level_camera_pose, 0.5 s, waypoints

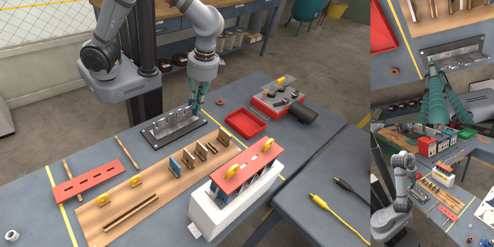R 75 507 606, -1 100 1, -39 0 -92, 8. Base. Camera 595, 4 71 71, 100 -6 0
R519627402499600501461500408008 B500500500

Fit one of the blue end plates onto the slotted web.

R519630402499600501461500408000
